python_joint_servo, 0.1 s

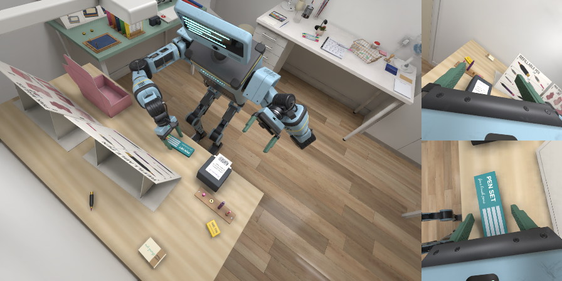R joints 117 14 -75 81 -84 73 -32, 561 71 30, -6 53 -84, 99 11 0, 82. L joints 56 72 29 142 62 -84 -113, 464 392 284, 96 1 -29, 13 -90 41, 110. Torso joints 244. Base. Camera 952 404 878, -51 -20 -84, -59 79 17
right.servo_j([2.048, 0.237, -1.309, 1.412, -1.471, 1.278, -0.560])
right.gripper.move(0.082)
left.servo_j([0.985, 1.260, 0.503, 2.484, 1.090, -1.458, -1.967])
left.gripper.move(0.110)
torso.move(0.244)
base.move(0.000, 0.000, 0.000)

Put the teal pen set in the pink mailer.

right.servo_j([2.027, 0.231, -1.320, 1.411, -1.489, 1.256, -0.563])
